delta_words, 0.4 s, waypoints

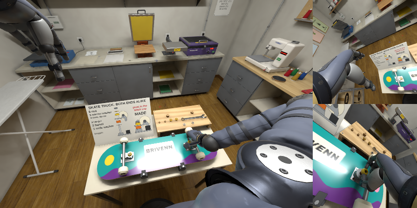R 208 665 335, 0 100 0, -17 0 98, 10, tips 18 29 107, 18 64 108, 6 45 65, -10 42 58, -22 41 52. L -236 125 267, 0 100 0, 46 0 -89, 96, tips 15 12 123, 21 -106 124, 4 -106 125, -13 -107 122, -28 -104 102. Base. Camera 1629, 0 70 72, 100 0 0

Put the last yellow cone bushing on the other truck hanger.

R down 19 close 10t499502499i501495497m500500500r500499501l500500500 L right 0 B500500500
